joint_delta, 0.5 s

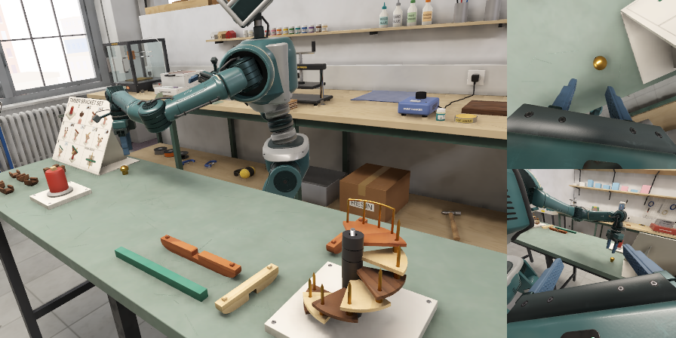R joints -2 33 25 129 -60 83 -67, 326 -195 275, 17 98 -7, 92 -13 36, 110. L joints 70 29 -66 79 -110 100 61, 542 167 102, 0 0 -100, 28 -96 0, 54. Torso joints 461. Base. Camera -178 1444 498, 17 -92 -35, -98 -15 -8

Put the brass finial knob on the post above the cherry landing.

R500500499500500500500500 L500501500501500499500500 B503498490
